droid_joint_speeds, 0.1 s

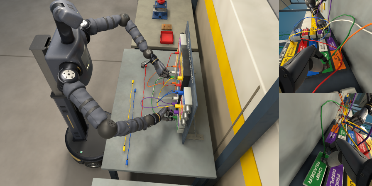R joints 71 49 -110 84 -84 -12 88, 661 -223 75, 90 -7 -44, 5 100 -6, 4, tips 17 34 124, 16 61 126, 6 45 63, -10 43 56, -22 42 51. L joints 79 39 -109 91 -22 -8 45, 654 80 141, 81 -9 -58, 2 99 -12, 0, tips 14 -36 126, 17 -52 126, 7 -44 64, -10 -43 57, -22 -42 52. Torso joints 742. Base. Camera 435 -960 1260, 0 62 -78, 100 -1 0

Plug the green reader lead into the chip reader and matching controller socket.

[0.00, 0.00, 0.00, 0.00, 0.00, 0.00, 0.00, 1.00, 0.000, 0.000, 0.000, 0.000, 0.000, 0.000, 0.000, 0.000, 0.000, 0.000, 0.000, 0.000, 0.000, 0.000, 0.000, 0.00, -0.02, 0.01, -0.06, 0.00, 0.04, 0.00, 1.00, 0.000, 0.000, 0.000, 0.000, 0.000, 0.000, 0.000, 0.000, 0.000, 0.000, 0.000, 0.000, 0.000, 0.000, 0.000, 0.000, 0.000, 0.000, 0.00]
